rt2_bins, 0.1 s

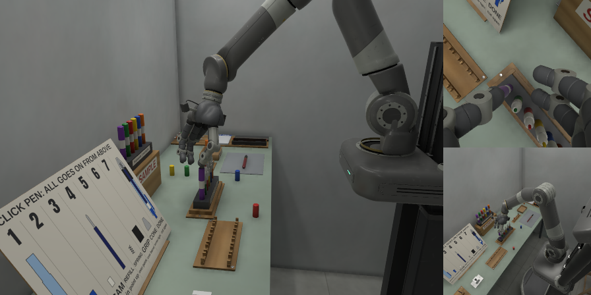R 586 19 166, 20 33 -92, 74 -67 -8, 32, tips 0 -28 174, 30 27 178, 0 27 179, -30 122 159. Base. Camera 365 950 522, 15 -94 -32, -99 -15 -1

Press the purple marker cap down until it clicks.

0 129 126 137 128 128 128 168 128 126 128 128 128 128 128 128 128 128 128 128 128 128 128
